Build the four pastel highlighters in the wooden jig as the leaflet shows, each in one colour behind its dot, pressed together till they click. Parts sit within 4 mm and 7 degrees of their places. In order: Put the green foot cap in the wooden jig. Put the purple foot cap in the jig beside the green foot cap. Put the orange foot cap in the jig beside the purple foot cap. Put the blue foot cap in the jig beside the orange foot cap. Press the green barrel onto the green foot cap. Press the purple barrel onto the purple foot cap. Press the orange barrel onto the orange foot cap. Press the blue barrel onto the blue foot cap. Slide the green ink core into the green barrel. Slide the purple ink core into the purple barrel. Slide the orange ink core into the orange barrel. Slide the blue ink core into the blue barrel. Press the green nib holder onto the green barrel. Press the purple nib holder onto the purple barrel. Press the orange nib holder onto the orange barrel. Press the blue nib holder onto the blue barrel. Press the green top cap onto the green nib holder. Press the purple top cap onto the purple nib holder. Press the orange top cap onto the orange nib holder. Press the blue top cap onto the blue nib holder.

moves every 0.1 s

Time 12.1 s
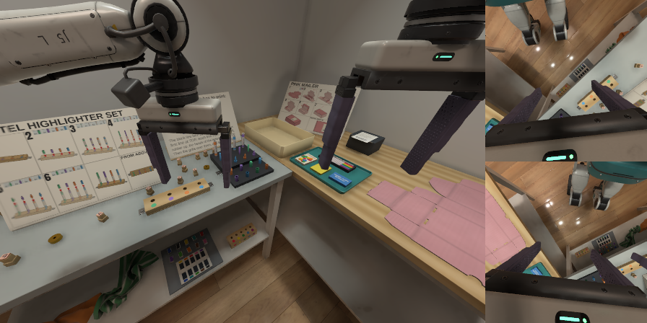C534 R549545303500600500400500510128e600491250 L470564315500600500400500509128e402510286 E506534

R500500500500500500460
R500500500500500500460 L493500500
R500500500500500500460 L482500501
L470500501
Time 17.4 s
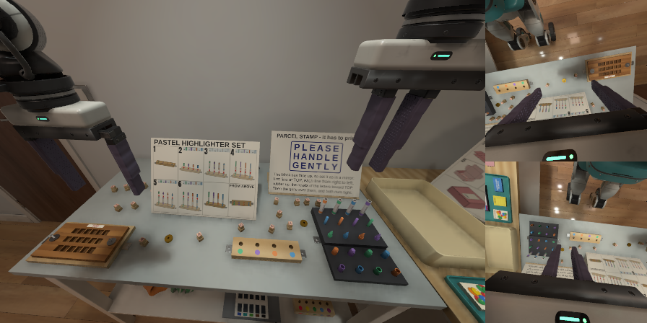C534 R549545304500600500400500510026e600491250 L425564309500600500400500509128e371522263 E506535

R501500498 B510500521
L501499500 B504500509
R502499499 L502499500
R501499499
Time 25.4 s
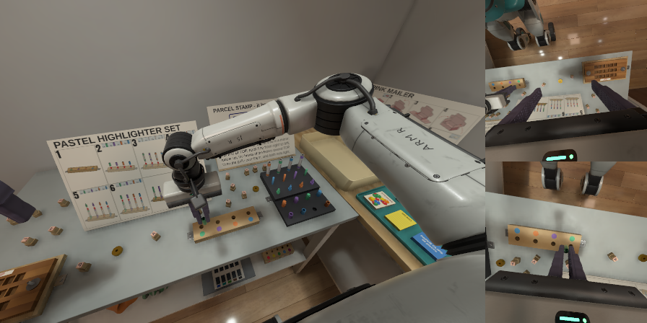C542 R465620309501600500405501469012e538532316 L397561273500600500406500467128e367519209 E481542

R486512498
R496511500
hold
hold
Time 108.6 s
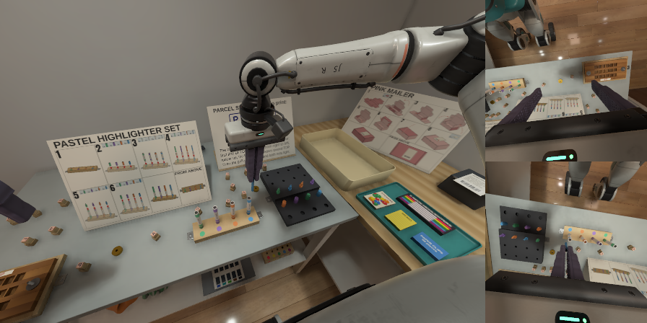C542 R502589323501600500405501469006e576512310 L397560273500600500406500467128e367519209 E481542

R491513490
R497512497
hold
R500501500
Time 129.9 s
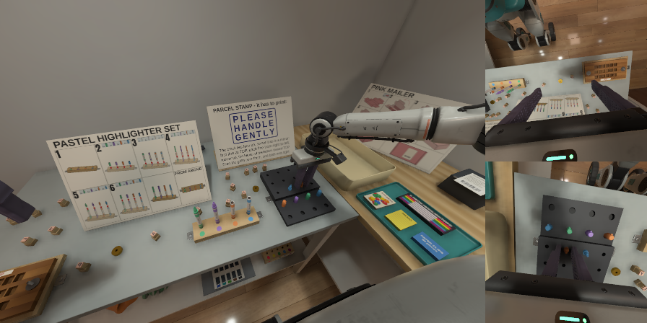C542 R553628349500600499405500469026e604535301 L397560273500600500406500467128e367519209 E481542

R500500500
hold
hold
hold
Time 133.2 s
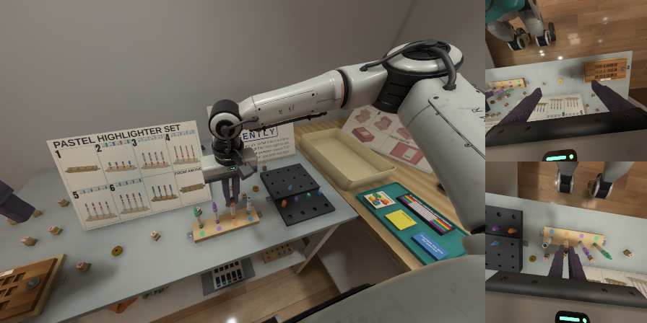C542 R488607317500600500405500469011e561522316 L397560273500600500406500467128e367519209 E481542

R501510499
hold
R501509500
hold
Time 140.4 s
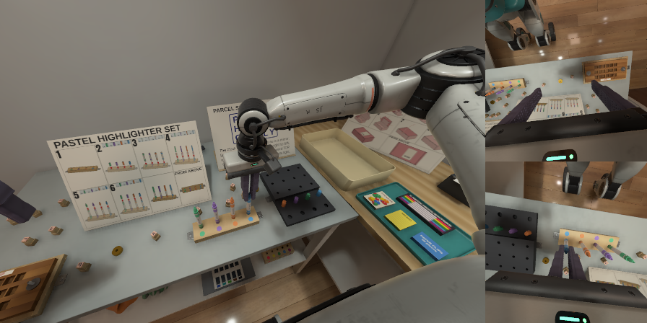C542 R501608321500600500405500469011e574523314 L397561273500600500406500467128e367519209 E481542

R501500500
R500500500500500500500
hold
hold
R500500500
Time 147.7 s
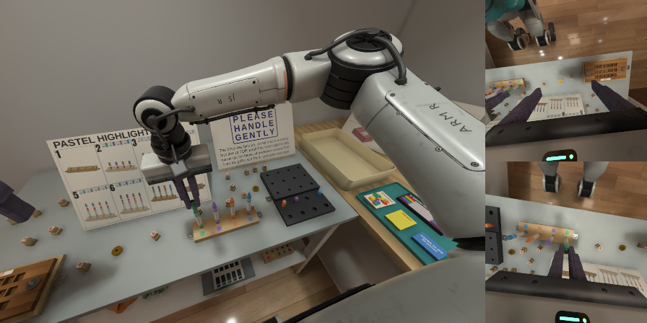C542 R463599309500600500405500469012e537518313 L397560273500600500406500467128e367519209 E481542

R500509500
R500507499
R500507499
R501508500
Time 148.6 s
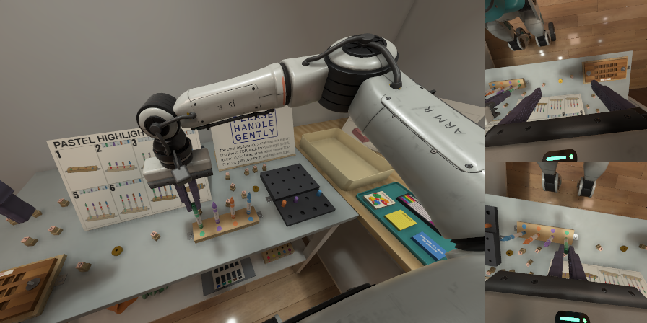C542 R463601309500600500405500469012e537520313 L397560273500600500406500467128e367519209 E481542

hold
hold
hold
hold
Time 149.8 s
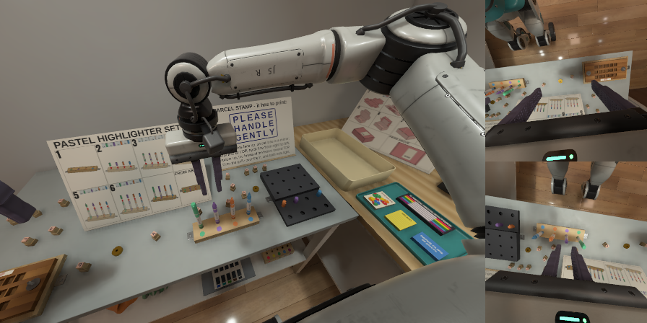C542 R479588314499600500405499469026e554513313 L397561273500600500406500467128e367519209 E481542

R552499516e549503497
R552501515e548506494
R552502515e547507491
R552504516e545509489
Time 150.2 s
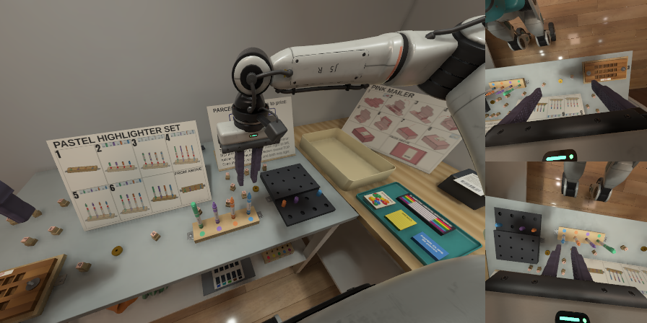C542 R502587321499600500405499469026e577515311 L397560273500600500406500467128e367519209 E481542

R552506516e542512487
R551509516e541513484
R550512516e537515483
R549516515e534516482
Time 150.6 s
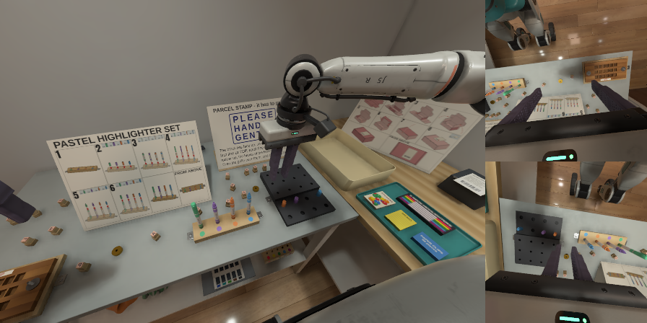C542 R525591328499600500405499469026e597521304 L397560273500600500406500467128e367519209 E481542

R547522514e530517482
R540531512e525518484
R531540509e516519490
R519547506e508516496
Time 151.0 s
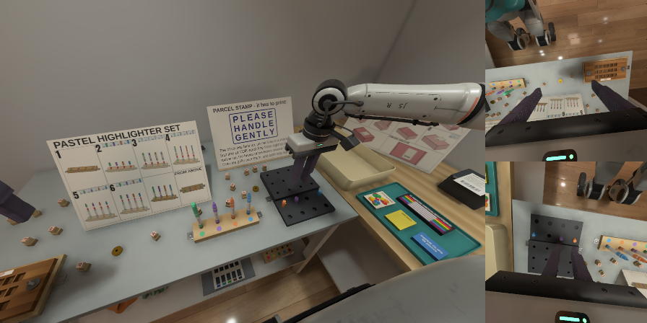C542 R543605334499600499405499469026e608529297 L397560273500600500406500467128e367519209 E481542

R509549503
R504545501
R501538500
R500527500
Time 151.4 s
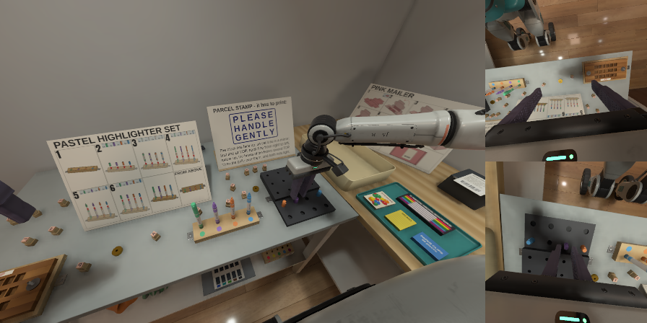C542 R545625334500600499405500469026e607535298 L397561273500600500406500467128e367519209 E481542

R499518500
R500509500
hold
hold
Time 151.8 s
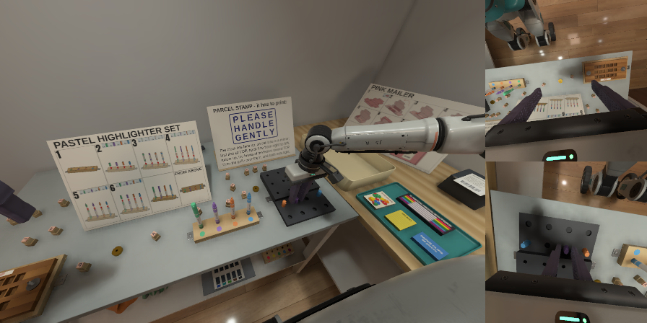C542 R545630334500600500405500469026e607537299 L397561273500600500406500467128e367519209 E481542

hold
R500500500500500500474
hold
hold
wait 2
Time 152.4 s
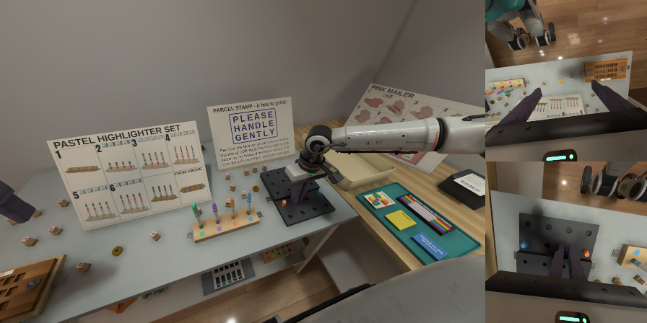C542 R545630334500600500405500469012e607537299 L397561273500600500406500467128e367519209 E481542

hold
R500497500
R499487500
R498475500
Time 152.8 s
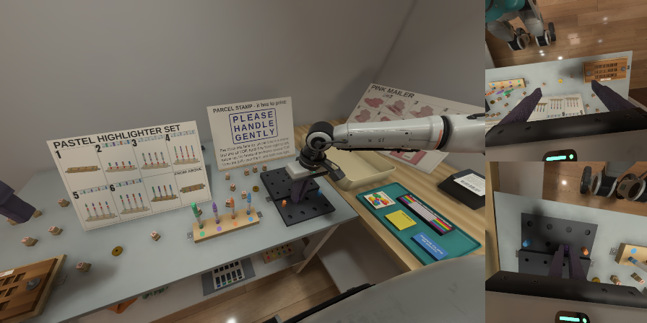C542 R545626334500600500405499469012e607536298 L397561273500600500406500467128e367519209 E481542

R494464498e499487499
R487457496e495483502
R477458494
R469463491
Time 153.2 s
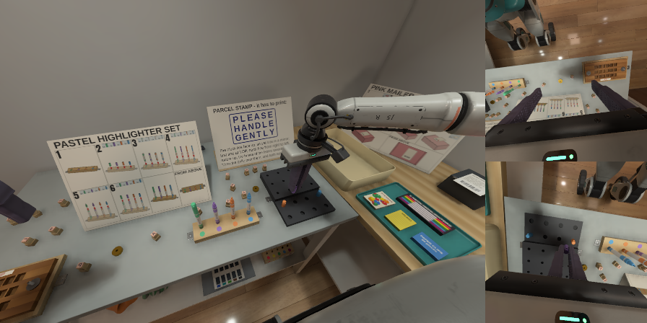C542 R537608332500600500405500469012e606530299 L397561273500600500406500467128e367519209 E481542

R462470489
R458476487
R455482486e465483518
R454484486
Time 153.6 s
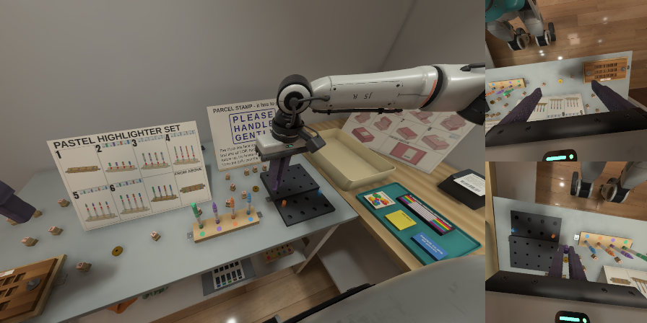C542 R518598326500600500405500469012e593523306 L397561273500600500406500467128e367519209 E481542

R453486486
R453488486
R453490486e457490511
R452491486e456489508
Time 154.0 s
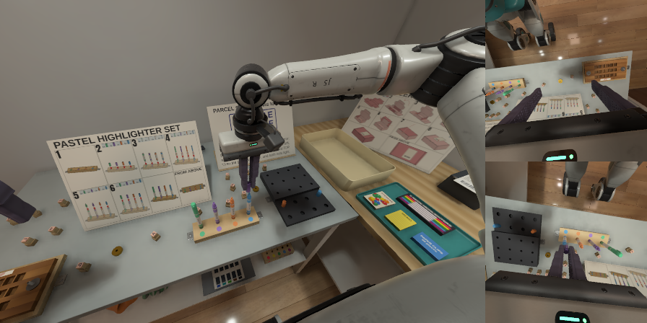C542 R497593320501600500405500469012e574517313 L397561273500600500406500467128e367519209 E481542

R452493486e456491505
R455496486
R461500488
R469504491
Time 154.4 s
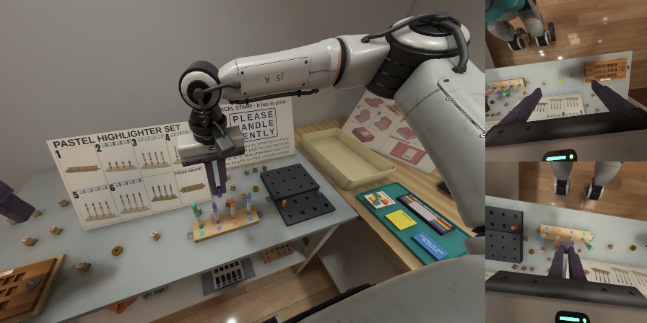C542 R479591314501600500405500469012e555515314 L397560273500600500406500467128e367519209 E481542

R482509495
R494511498
R499508500
hold
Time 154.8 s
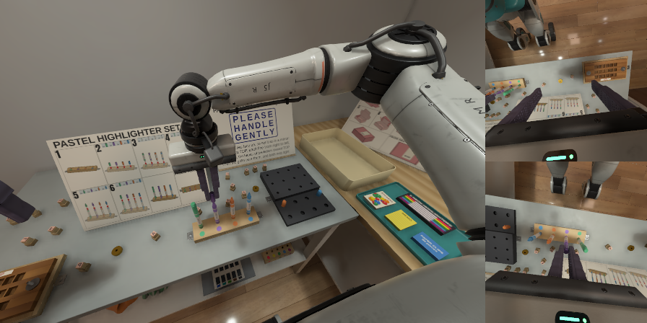C542 R475595313500600500405500469012e550517315 L397560273500600500406500467128e367519209 E481542

hold
hold
R500502500
R500505500
R500508500
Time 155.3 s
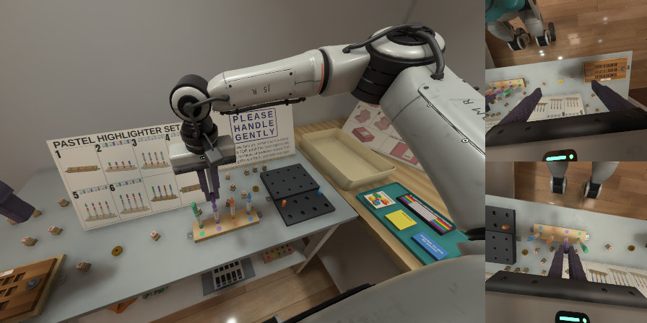C542 R475596313500600500405500469012e550517315 L397560273500600500406500467128e367519209 E481542

R500510500
R500511500
R500511500
R500510500
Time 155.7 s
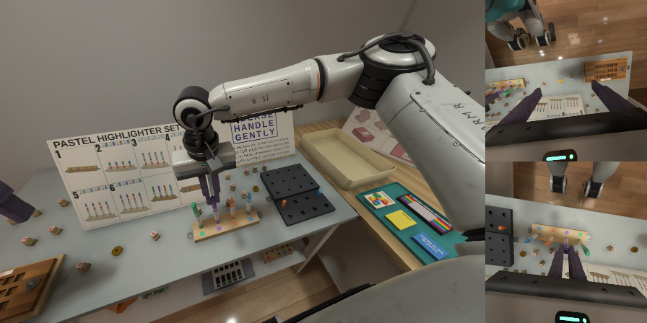C542 R475601313500600500405500469012e550520315 L397560273500600500406500467128e367519209 E481542

R500507500
R501507500
R501508500
hold
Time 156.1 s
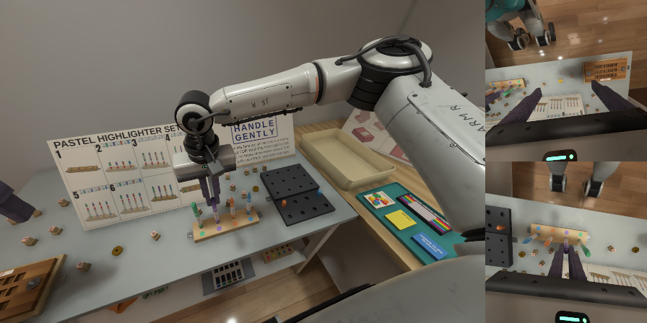C542 R475602313499600500405499469012e549520316 L397560273500600500406500467128e367519209 E481542

hold
R501504500
R501501500499500499514
R501500500
R500500500500500500500
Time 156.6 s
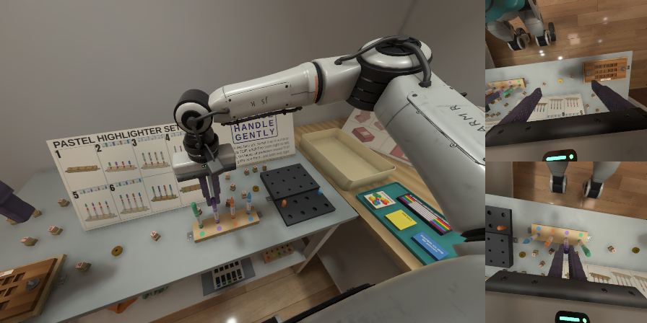C542 R475601313500600499405500469012e549520316 L397560273500600500406500467128e367519209 E481542

hold
hold
hold
R500498500
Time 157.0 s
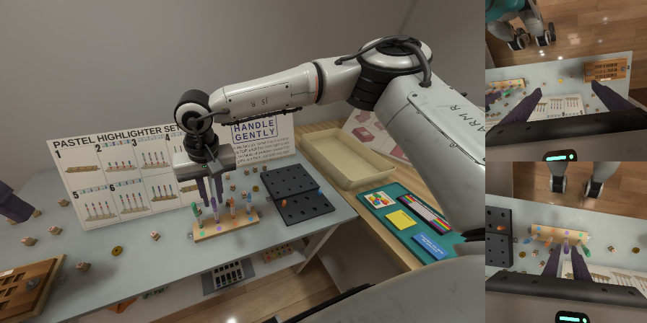C542 R475601313500600500405500469026e549520316 L397560273500600500406500467128e367519209 E481542

R501486501e500489497
R503473502
R513466504
R526466507
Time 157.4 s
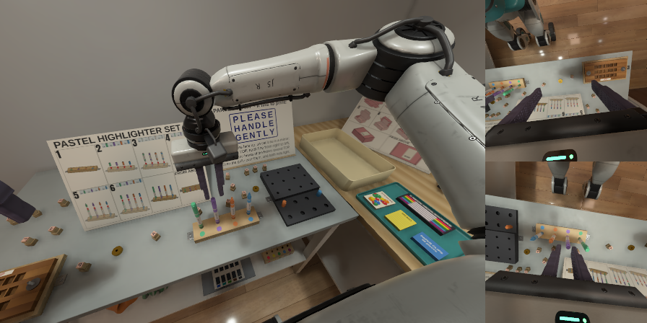C542 R478592314500600500405500469026e553515314 L397561273500600500406500467128e367519209 E481542

R539476512
R548489514
R552499515
R552505515e547507490
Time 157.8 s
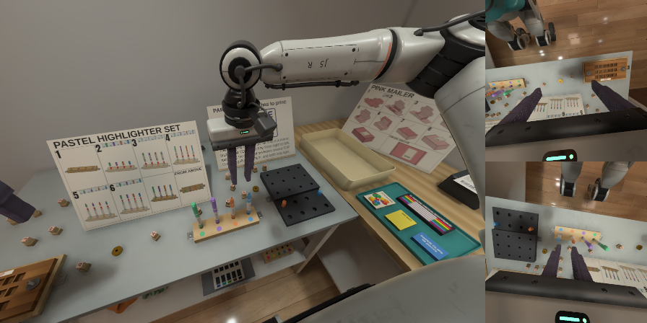C542 R498585320499600500405499469026e573515312 L397560273500600500406500467128e367519209 E481542

R551510515e544509488
R550514515e542514487
R549520514e538516486
R545526513e534516485
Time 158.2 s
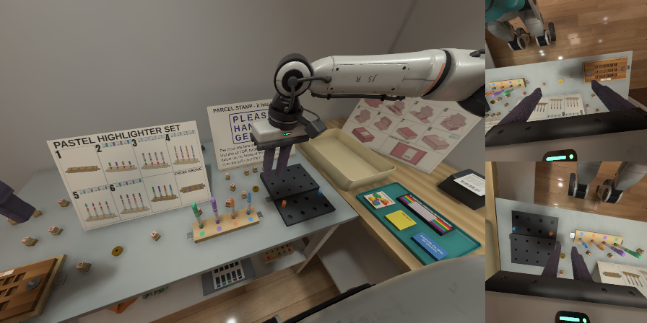C542 R520591327499600499405499469026e593521306 L397560273500600500406500467128e367519209 E481542

R536536511
R527545508
R516549505
R507550502
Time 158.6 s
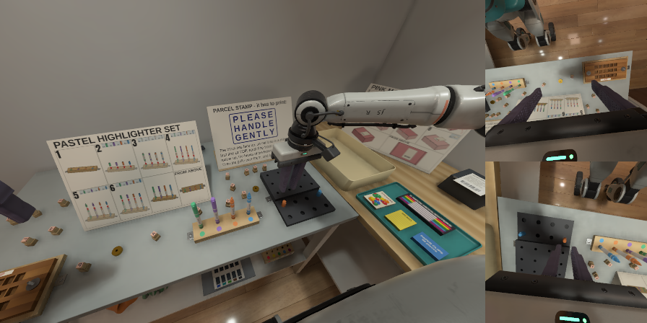C542 R532610330500600499405499469026e601530302 L397560273500600500406500467128e367519209 E481542

R502546501
R500538500
R500528499e495506504
R500518500
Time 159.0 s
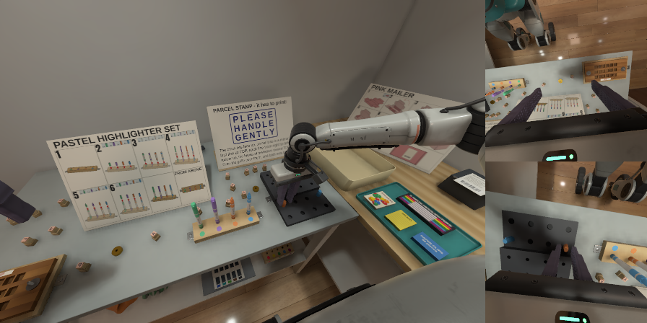C542 R533627330500600499405500469026e599535305 L397560273500600500406500467128e367519209 E481542

R500508501
hold
hold
R500500499500500500474
hold
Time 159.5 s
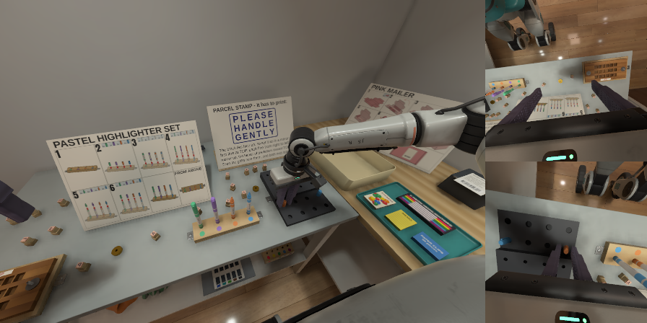C542 R533629330500600499405500469026e599535305 L397560273500600500406500467128e367519209 E481542

R500500500
hold
hold
hold
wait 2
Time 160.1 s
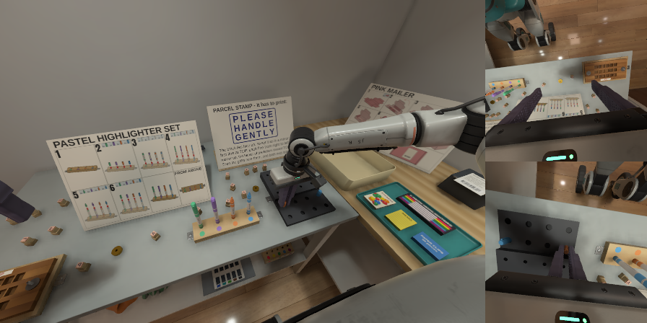C542 R533629330500600499405500469012e599535305 L397560273500600500406500467128e367519209 E481542

R500498500
R500488500
R499475500
R495462499
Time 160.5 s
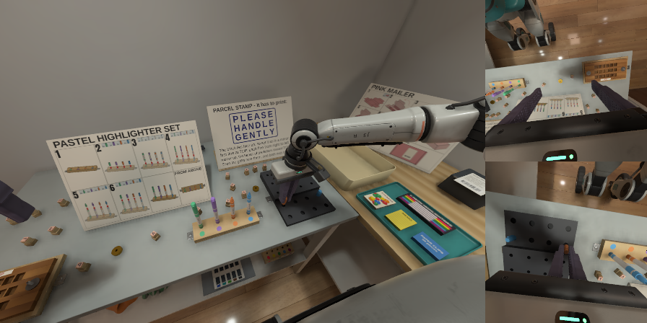C542 R533622330500600500405500469012e600534304 L397560273500600500406500467128e367519209 E481542

R491455497
R483455495
R474459492
R466466490e474479512
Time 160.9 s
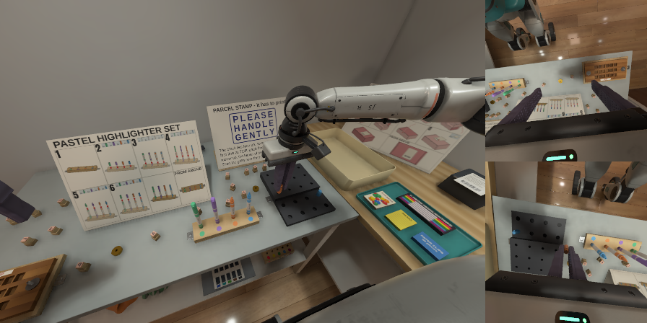C542 R524602328500600500405500469012e596527305 L397560273500600500406500467128e367519209 E481542

R460472489
R456477488
R455481487
R454485487
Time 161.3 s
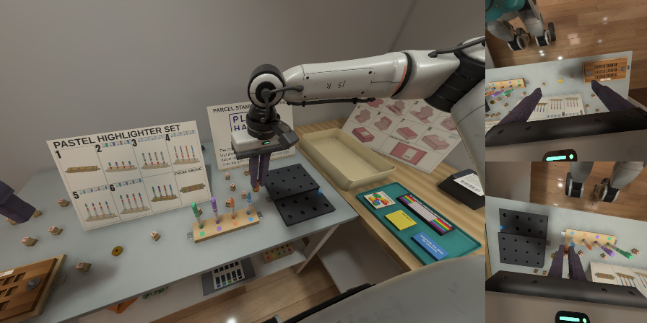C542 R504593322501600499405501469012e580519311 L397561273500600500406500467128e367519209 E481542

R456490487e460488508
R463497489
R471503492
R483509495
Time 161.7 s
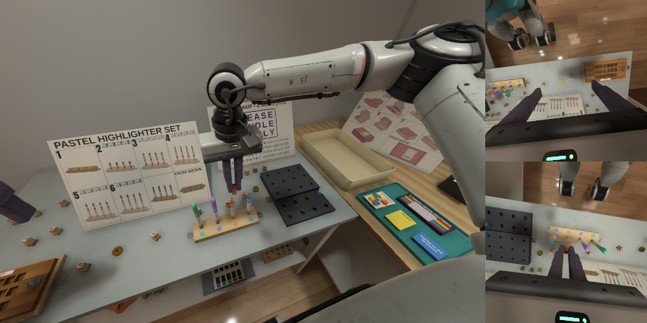C542 R489593317501600499405500469012e564516314 L397561273500600500406500467128e367519209 E481542

R493511499
R499508500
hold
hold
hold
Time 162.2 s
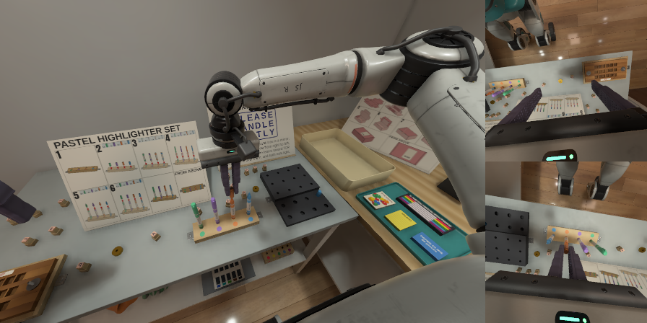C542 R488595317500600499405500469012e563518315 L397561273500600500406500467128e367519209 E481542

R500502500
R499505500
R499508500
R500510501
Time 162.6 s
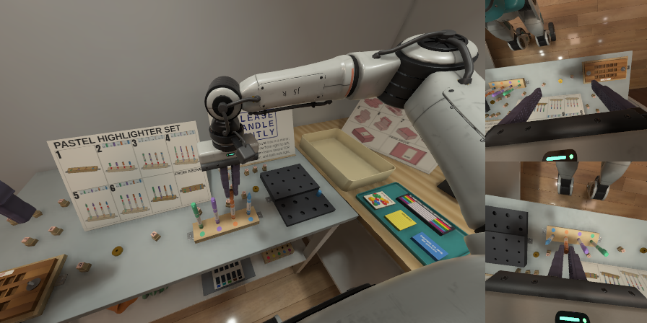C542 R488598317500600499405500469012e562519315 L397561273500600500406500467128e367519209 E481542

R500511500
R500510500
R500509500
R500507500
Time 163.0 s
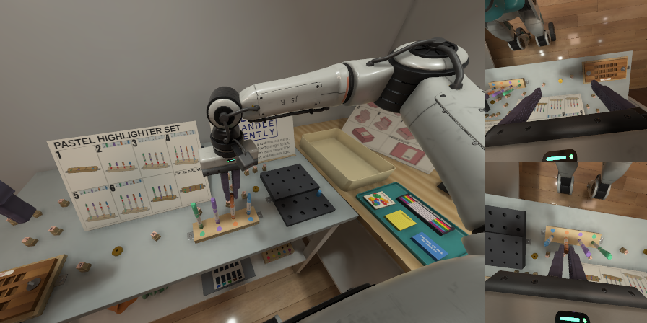C542 R488601317500600500405500469012e562521316 L397561273500600500406500467128e367519209 E481542

R501506500
R501508500
hold
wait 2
R501504500
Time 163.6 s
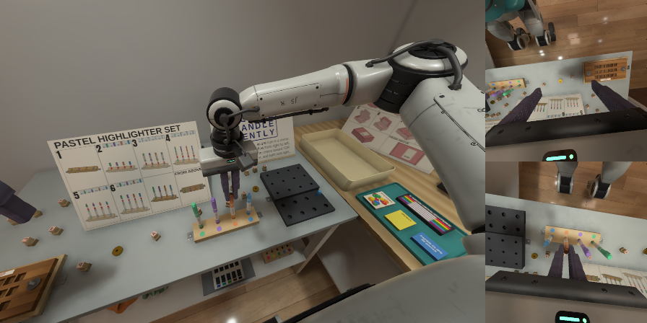C542 R488602317500600500405500469012e562521316 L397561273500600500406500467128e367519209 E481542

R501500500500500500514
R501500500
hold
hold
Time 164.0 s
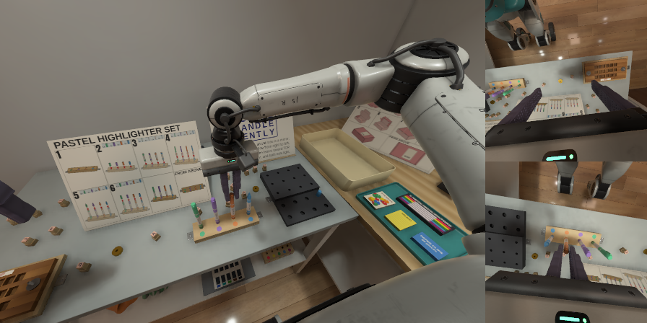C542 R488602317500600500405500469026e562521316 L397561273500600500406500467128e367519209 E481542

hold
hold
R500497500
R501486500
R503474501e504486495
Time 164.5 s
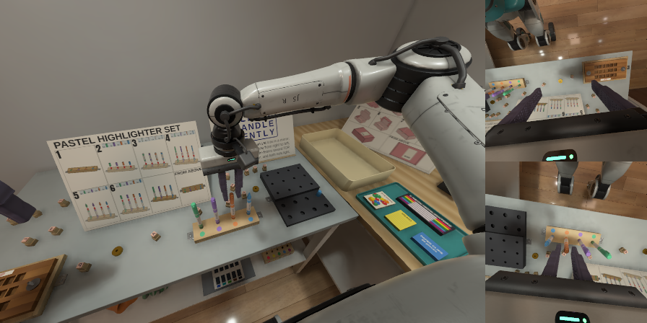C542 R488599317500600500405500469026e563520315 L397561273500600500406500467128e367519209 E481542

R513468505e514484493
R527469509e526489492
R539478512e537495490
R547489513e543502488
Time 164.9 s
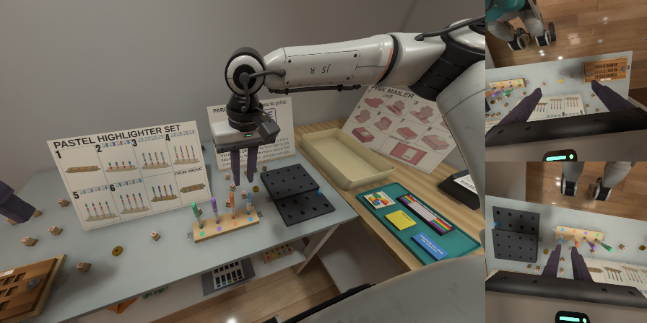C542 R499586321499600500405499469026e574515312 L397561273500600500406500467128e367519209 E481542

R551497515e543508487
R552501516e542510485
R552505515e539512483
R551508515e537513481
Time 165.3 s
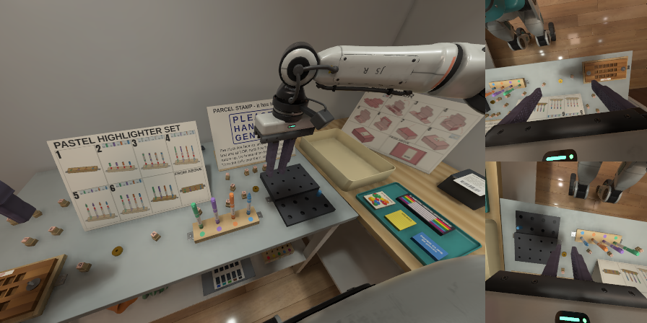C542 R522586328499600500405499469026e594520305 L397561273500600500406500467128e367519209 E481542

R551509515500500499500
R551510516
R550512515
R549514515
